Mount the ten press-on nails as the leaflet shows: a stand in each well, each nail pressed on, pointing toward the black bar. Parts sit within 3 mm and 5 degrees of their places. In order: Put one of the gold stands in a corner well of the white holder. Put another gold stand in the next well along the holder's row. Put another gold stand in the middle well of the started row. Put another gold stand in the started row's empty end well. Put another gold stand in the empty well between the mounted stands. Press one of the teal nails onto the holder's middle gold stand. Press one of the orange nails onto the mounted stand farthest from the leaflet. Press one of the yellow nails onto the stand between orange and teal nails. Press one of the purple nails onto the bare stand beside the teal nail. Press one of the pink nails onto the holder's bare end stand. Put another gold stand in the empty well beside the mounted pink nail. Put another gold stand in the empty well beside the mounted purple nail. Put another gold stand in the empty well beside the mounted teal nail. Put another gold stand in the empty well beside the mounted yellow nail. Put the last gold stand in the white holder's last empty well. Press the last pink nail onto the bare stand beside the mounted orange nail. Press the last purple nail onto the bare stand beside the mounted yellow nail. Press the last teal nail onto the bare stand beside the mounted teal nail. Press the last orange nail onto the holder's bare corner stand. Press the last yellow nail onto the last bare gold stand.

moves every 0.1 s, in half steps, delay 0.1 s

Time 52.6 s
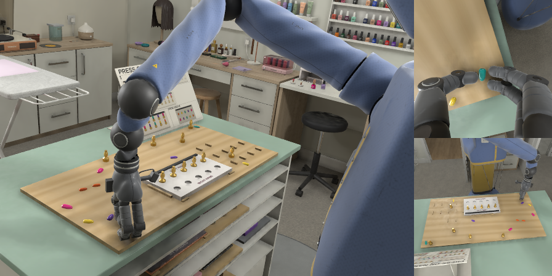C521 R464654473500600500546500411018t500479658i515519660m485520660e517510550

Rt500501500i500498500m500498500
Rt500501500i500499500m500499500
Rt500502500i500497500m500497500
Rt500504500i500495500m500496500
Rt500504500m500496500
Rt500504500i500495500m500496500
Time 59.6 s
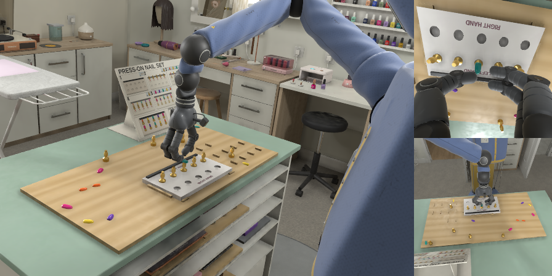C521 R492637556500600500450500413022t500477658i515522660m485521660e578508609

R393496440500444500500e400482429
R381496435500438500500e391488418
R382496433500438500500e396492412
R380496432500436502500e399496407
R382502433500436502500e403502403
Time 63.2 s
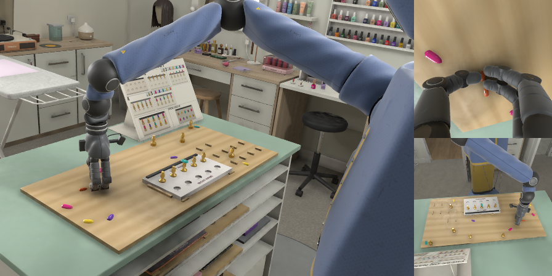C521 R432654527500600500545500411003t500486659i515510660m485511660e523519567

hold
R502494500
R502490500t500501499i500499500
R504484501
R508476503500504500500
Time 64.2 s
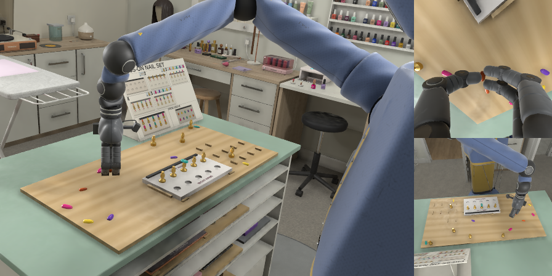C521 R445640529499600501518501402003t500486658i515510660m485511660e532512575

R622490528498580498500e576510586
R620500527498578498500e573516578
R612502526500574498500e570516569
R586500519500558498500e554512549
R561502512499540496500e534510531
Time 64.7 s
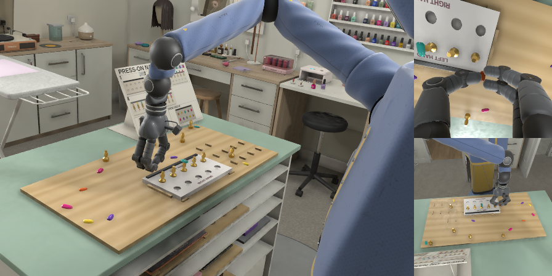C521 R475638536499600501451500413003t500486658i515510660m485511660e554513597

R531508506499522496500
R512514502
hold
hold
hold
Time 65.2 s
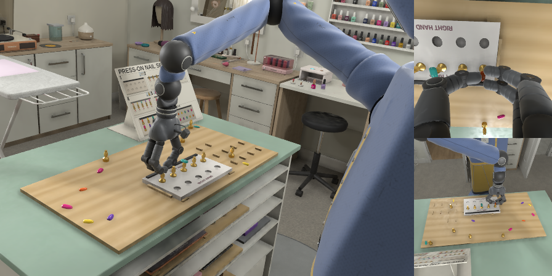C521 R481640537501600501439501421003t500486658i515510660m485511660e559515601

hold
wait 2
R501500496
R499500496
hold
hold
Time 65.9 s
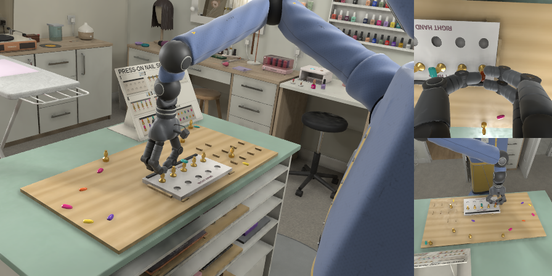C521 R481641537501600501439501421003t500486658i515510660m485511660e558515601

R502498498
hold
R502500498t500502499i500498499m500498499
R500502498
R500504500t500503499m500497499
R502504500
R502504498
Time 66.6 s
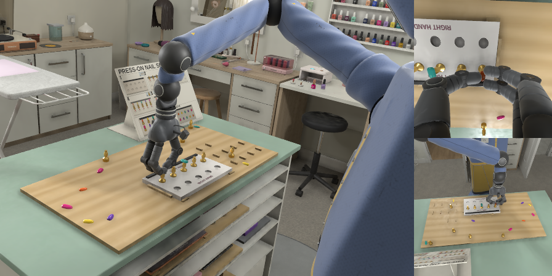C521 R481641537501600501439501421002t500486659i515510660m485511660e558516601

R502504498
R500504498m500497498
hold
hold
R500498498
hold
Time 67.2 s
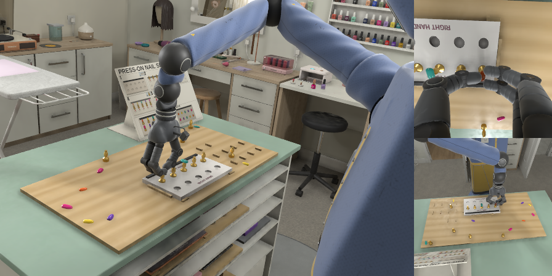C521 R481642536501600501439501421002t500486659i515510660m485511660e557516601

hold
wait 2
Rt500501500i500499500m500499500
Rt500499500i500501500m500501500
Rt500498500i500502500m500502500
Rt500496500i500504500m500504500
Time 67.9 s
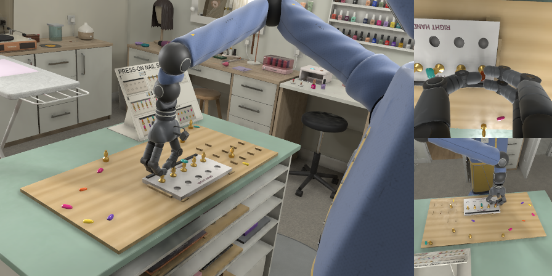C521 R481642536501600501439501421003t500486659i515510660m485511660e557516601

Rt500494500i500508500m500507500
Rt500493500i500510500m500509500
hold
hold
hold
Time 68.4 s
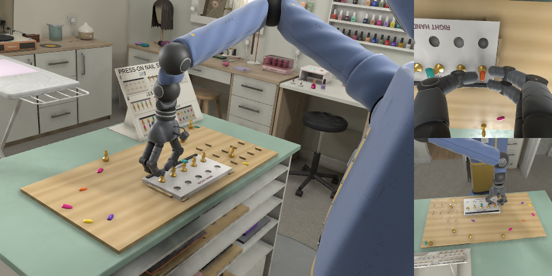C521 R481642536501600501439501421020t500478659i515520660m485520660e557516601

hold
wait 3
R502490498
R499480496500498500500
R487472478500492500500
R471470456500486500500
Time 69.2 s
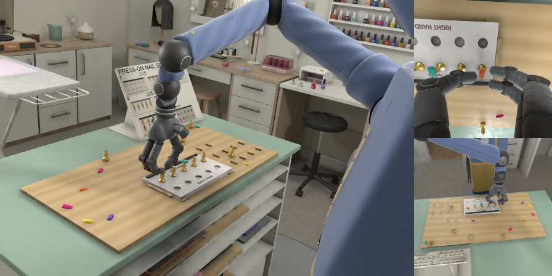C521 R481640536501600500440501420022t500477659i515522660m485522660e558515601

R451478425502476500500e439480442
R436490403502468500500e418484419
R426498388500462500500e409492408
R422498383500460502500e412496402
R424496384500460502500e416496397
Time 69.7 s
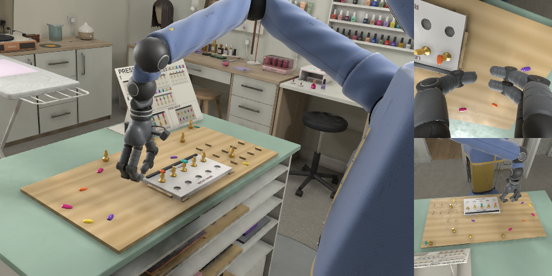C521 R466636516501600501461501408022t500477659i515522660m485522660e540511584

R426500386500462502500e421500393
R425510390500462502500e425508392
R430524396498464502500e430520396
R446546419498472502500e444532418
R465556445500482502500
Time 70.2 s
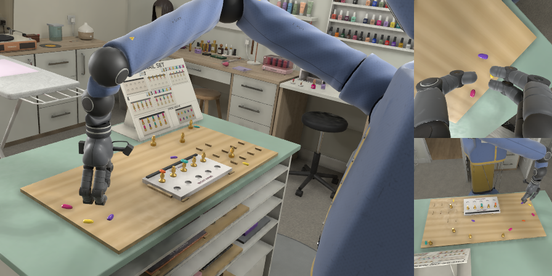C521 R443640484501600501498501400022t500477659i515522660m485522660e518512555

R483546474499490504500
R497528494
R502512502
R504502502
R502498502500500500500
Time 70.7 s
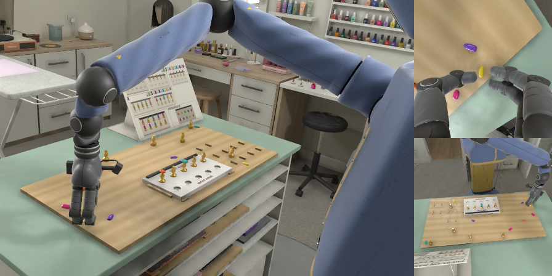C521 R439649479500600501505501400022t500477659i515522660m485522660e512519547

hold
hold
R504498501
hold
R504498502
R506498503
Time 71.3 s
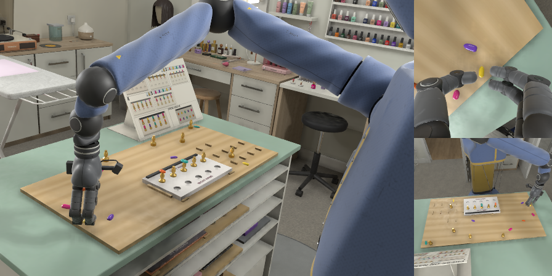C521 R439649479500600501505501400022t500477659i515522660m485522660e512519547

hold
hold
hold
R502500502t500502500i500499500m500499500
R502504502t500504499i500498499m500498499
R502510502t500504500i500497500m500496500
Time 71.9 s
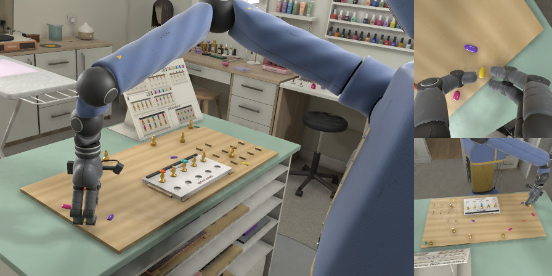C521 R439649479500600501505501400021t500478659i515521660m485522660e512519548

R502514502t500501500i500499500m500499500
R502514502t500501500i500499500m500499500
R502512500t500501500i500497500m500498500
R502506500t500500499i500499499m500498499
R502502500t500500499i500499499
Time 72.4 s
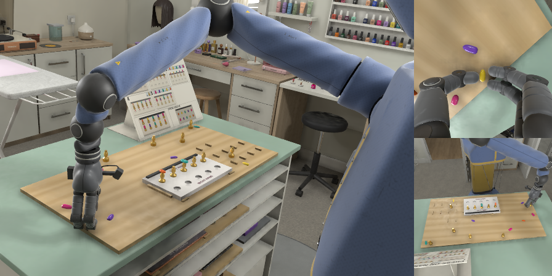C521 R439653479500600501505501400016t500481658i515519660m485519660e511522548

R502500500i500499500
Rt500501500m500499500
Rt500504501i500496501m500496501
Ri500496501
Rt500504500i500495500m500496500
Rt500504500i500495500m500495500
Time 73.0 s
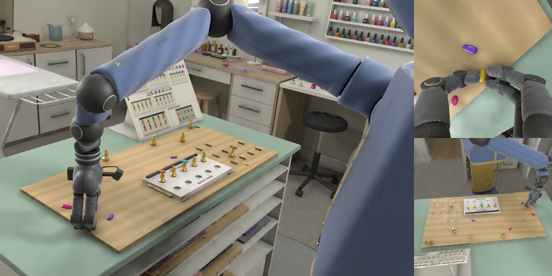C521 R439654479500600501505501400011t500483658i515516660m485516660e511522548

Ri500495500m500495500
Rt500499500i500495500m500499500
Rt500500499i500500499m500499499
Rt500502498i500500499m500498498
hold
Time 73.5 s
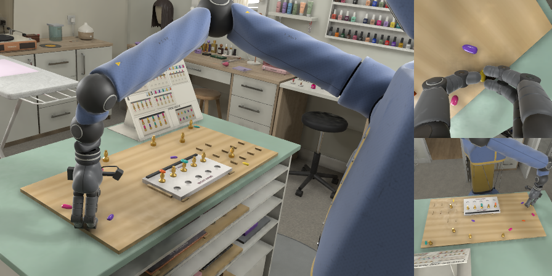C521 R439654479500600501505501400004t500485659i515510660m485513661e511522548

Ri500499500m500498499
hold
hold
Rt500502499
hold
R500498500
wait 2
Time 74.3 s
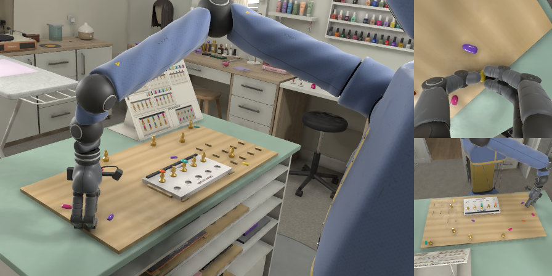C521 R439654479500600501505501400004t500485658i515510660m485513660e511522548

hold
R502496502
R502490502
R504484501
R506476503500496500500t500502500
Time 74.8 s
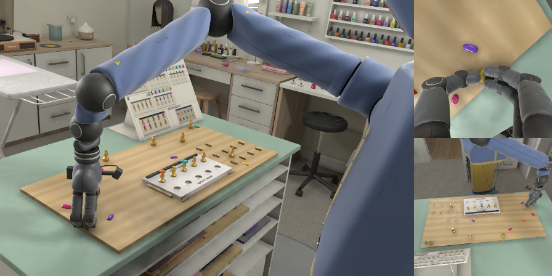C521 R439653479500600501505501400004t500485658i515510660m485513660e511522548

R514454518500484500500m500498500e519460510
R524432533500468500500e535438525
R539428555500446500500e549430541
R551442571500430500500t500501499m500498499e558432552
R556466580498420500500e559442556
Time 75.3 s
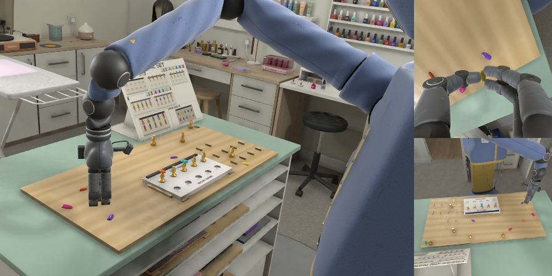C521 R445639488499600501535501406003t500486659i515510660m485513661e519510553

R558488584500416498500e558454554
R558498586500416498500e556460551
R558498584500416500500e558462550
R560496584500416500500e560462548
R562498584500416500500e561466544
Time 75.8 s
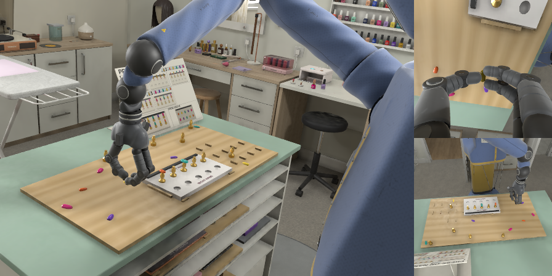C521 R461636510499600500591501459003t500486659i515509660m485513661e535496568

R560498584500416498500e559466540
R560498584500416498500e560468538
R558498584500416500500e560470536
R558498582500416500500e560472532
R558498582502418500500e559474530
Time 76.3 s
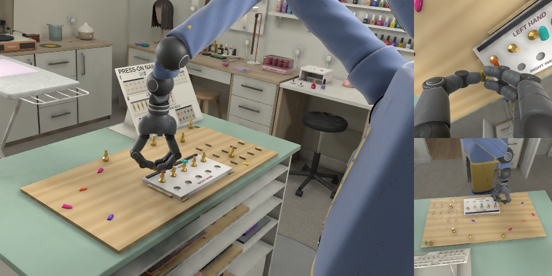C521 R477636532500600500594500535003t500486659i515509660m485513661e553487579

R555498576502424500500
R541502560502440500500e544500536
R529510540502458498500e529524542
R515516522500478498500e510534534
R507520507500492498500e497532522
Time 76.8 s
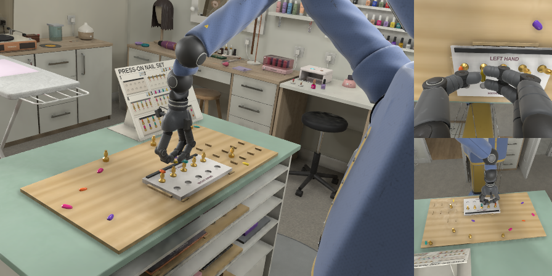C521 R489638548500600500560500580003t500486659i515509660m485513661e567485589

Re493520511
R500504498502500500500
hold
hold
hold
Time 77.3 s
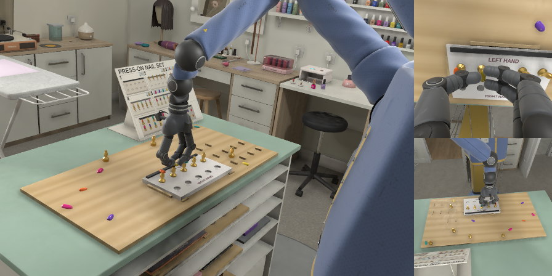C521 R489640548500600500559500581003t500486659i515509660m485513661e567489592

hold
R500498498
R499498496
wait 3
Rt500503499i500499499m500496498
R502502498e502516512
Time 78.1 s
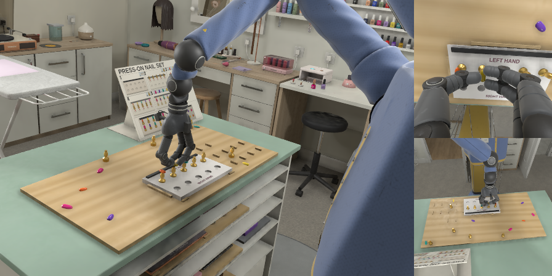C521 R489640548500600500559499581003t500486659i515509660m485513661e566489592

R502504498500502500500e502526518
R502506500i500499500e502526518
R500504498e500524518
R502506498t500503498m500495497e500526518
Re500520514
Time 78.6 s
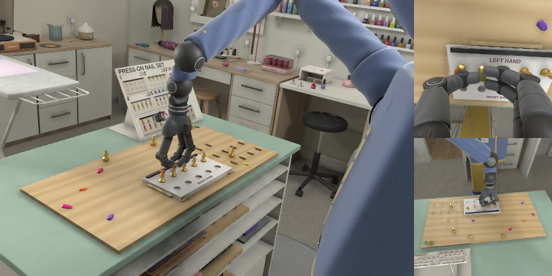C521 R489642548500600500560500580002t500486659i515508659m485513661e567495596

R502504498
hold
hold
R500498498
hold
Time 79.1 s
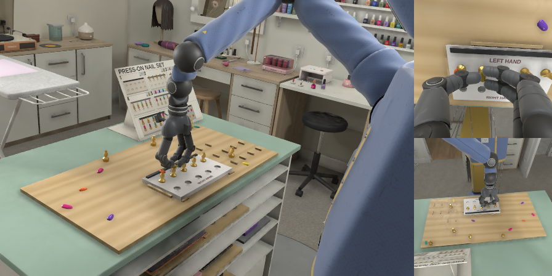C521 R489642548500600500560500580002t500485659i515508659m485513661e567497597

hold
hold
Rm500496499
Rt500501499m500498499
Rt500499500m500501500
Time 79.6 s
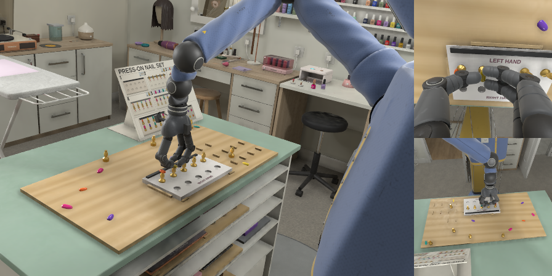C521 R489642548500600500560500580002t500486659i515508659m485513661e567497597

Rt500498500i500502500m500502500
Rt500496500i500504500m500504500
Rt500495500i500508500m500505500
Rt500497500i500508501
hold
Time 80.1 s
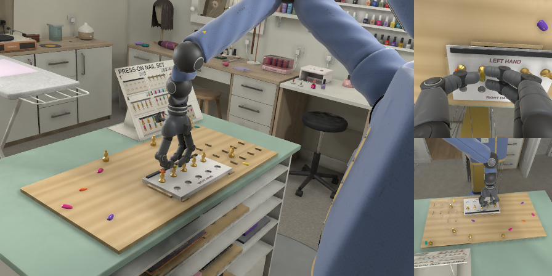C521 R489642548500600500560500580009t500482659i515511659m485516661e567497597

hold
hold
Rt500499499i500502500m500501499
R502492498t500496499i500505500m500503499e503506506
R501484496500502500500t500496500e507510511
R493474479500510500500m500503500e497518510
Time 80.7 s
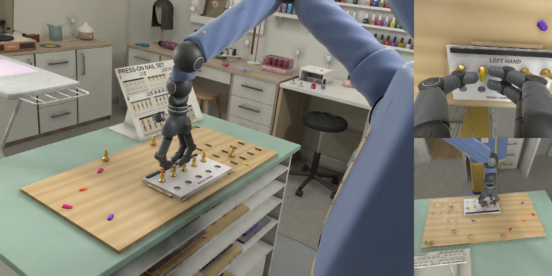C521 R489641548500600500560499580017t500480658i515519660m485519660e567497598

R479470459500520500500
R461478428500536500500
R444490398500550500500
R436498381500558500500e406514432
R433498377500560500500e405514423
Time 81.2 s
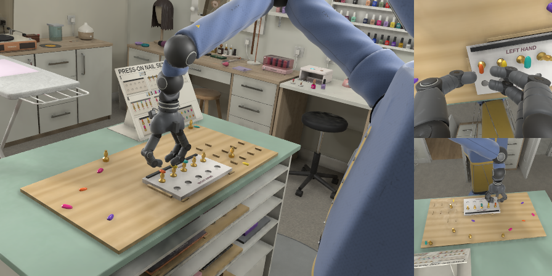C521 R480636534500600500578500562023t500477659i515522660m485522660e557501593

R433498377500562500500e407520422
R435498379500562500500e411526420
R436508381500560502500e415534421
R438520385500558502500e418542419
R449540407500548502500e428550430
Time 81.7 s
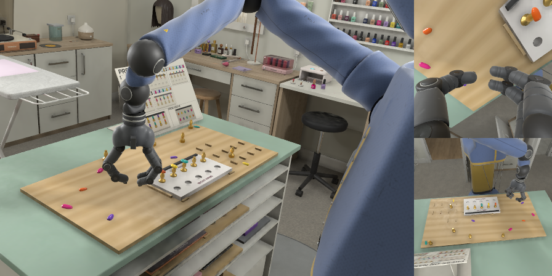C521 R463636505501600501599499515023t500477659i515522660m485522660e532506571

R464558433500534502500e444556451
R482552465498518502500e467546476
R496532487498508502500e485528494
R502512500e498512504
R504502502e499506504
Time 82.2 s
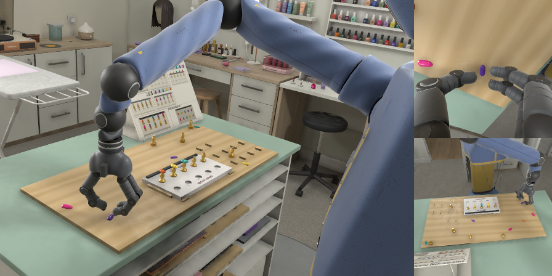C521 R452648486501600500598499481023t500477659i515522660m485522660e519518560

hold
hold
hold
hold
R504498502
R503498504
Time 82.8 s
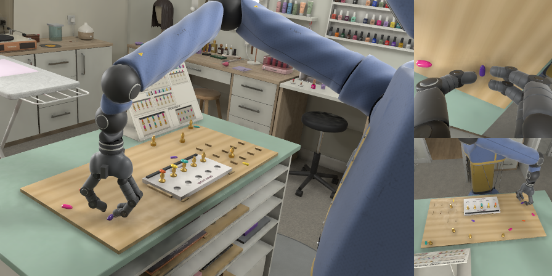C521 R452649486500600500598500481023t500477659i515522660m485522660e519518560

R503498504
hold
hold
R502502500t500504500i500498500m500498500
R502506500500498500500t500503500i500499500m500499500
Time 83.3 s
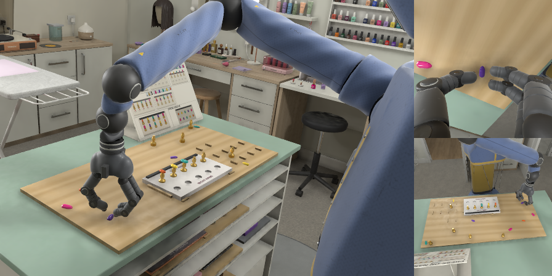C521 R452649487500600500598500482023t500477659i515522660m485522660e519518561

R502512502t500503499
R502514502502498502500t500499500
R502514502t500501499i500499499m500499499
R502510500i500499500
R502506500
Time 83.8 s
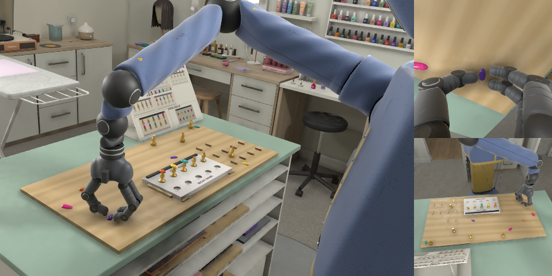C521 R452653487500600501599500483019t500480658i515521659m485521660e518520560

R502502500m500499500
hold
Rt500503501i500496500m500496501
hold
Rt500503501i500496501m500496501
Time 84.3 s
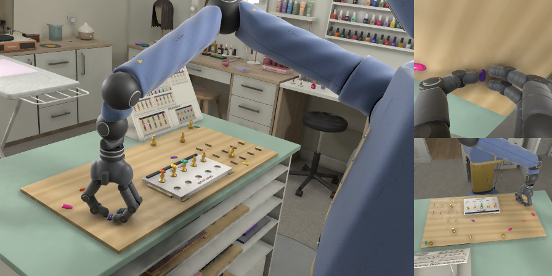C521 R452654487500600501599501483014t500482658i515518660m485518660e518521560

Rt500503500i500496500m500495500
Rt500503500i500495500m500495500
Rt500504500i500495500m500495500
Rt500504500i500495500m500495500
Rt500499499i500495500m500500499
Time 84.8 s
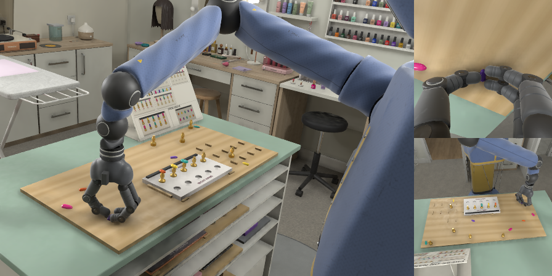C521 R452653487500600501599501483005t500485659i515512660m485513661e518521560

Rt500500499i500499500m500498499
Rt500502498i500499499m500497498
Rm500498499
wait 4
R502500500
hold
hold
R504496501
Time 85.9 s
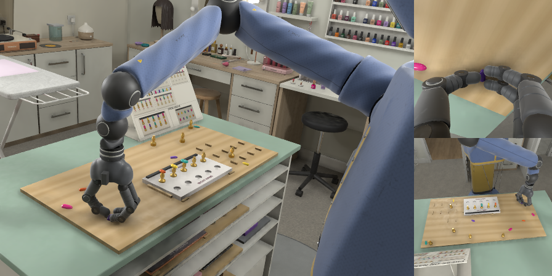C521 R452654487500600501599501483005t500485659i515511660m485513660e518521560

R504492501
R502486500t500502499
R505478505500498500500
R515456522500492500500
R527434544498484500500
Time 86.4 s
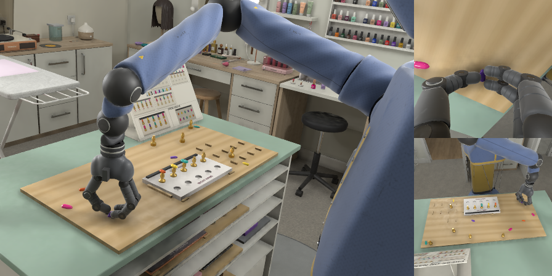C521 R453650487500600501599500484005t500485659i515511660m485513660e519519560

R545430574498474500500e563442558
R560440598500464500500e580442573
R569462612500458500500e586458582
R572484616500456498500e586474584
R570496618500456498500e587482580
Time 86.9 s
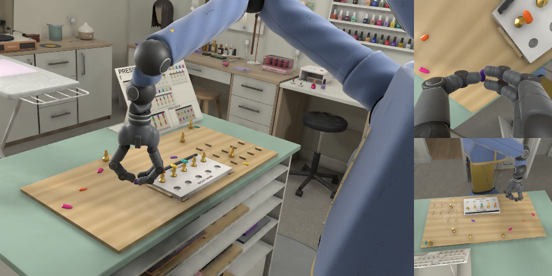C521 R465636507499600500599501511005t500485659i515511660m485513660e537506577

R570500618500456498500e589484576
R572500618500458498500e592488570
R572498618502458498500e596490569
R572498616502456500500e599494563
R570498614500456498500e599496559
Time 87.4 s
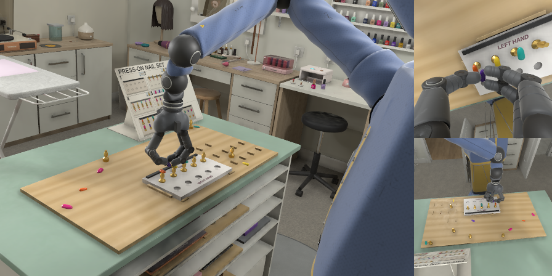C521 R487636542499600500585501553005t500485659i515511660m485513660e564502598

R567498611500458498500e598498553
R563500605502462498500
R550504579502470500500e573522542
R534510553502478500500e550540539
R517516528e521542527
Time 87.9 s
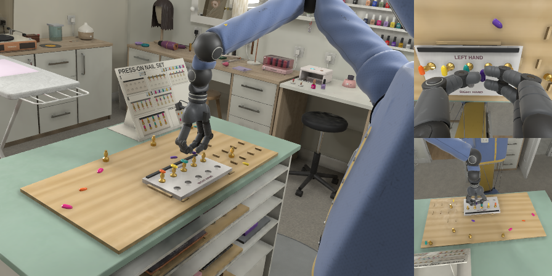C521 R504637568499600499562501579005t500485659i515511660m485513660e590504612

R505518509502496498500e500536516
R500512498
hold
hold
hold
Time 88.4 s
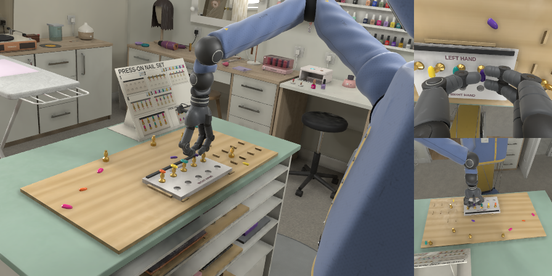C521 R505640570500600500559500581005t500485659i515511660m485513660e593511617

hold
hold
R499498496
R499496494
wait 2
R500498498
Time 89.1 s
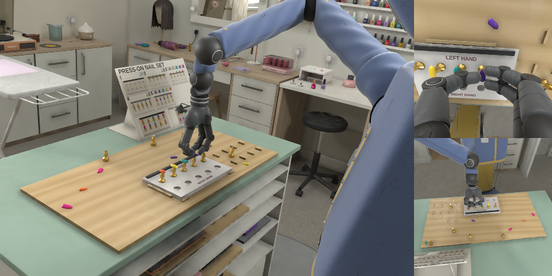C521 R505640570500600500559500581005t500485659i515511660m485513660e593511616

Ri500499499m500498500
R501502496t500503498i500498498
R501504496500502500500m500497499
R501504496
R500504498i500498499
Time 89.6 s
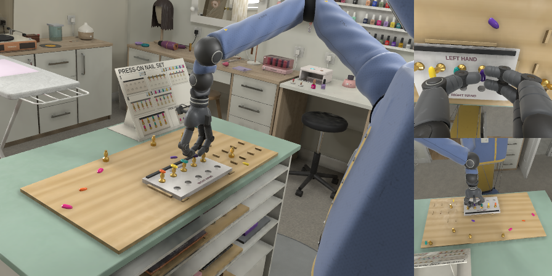C521 R505641570500600500560500580004t500485659i515511659m485513661e592511617

R500504498
R500504498t500503499
hold
R502502498
hold
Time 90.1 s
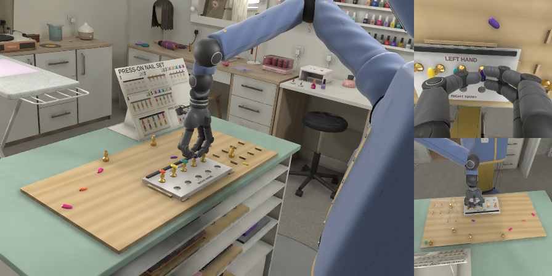C521 R504642570500600500560500580004t500485659i515509659m485513661e592512617

hold
R500498498
hold
hold
hold
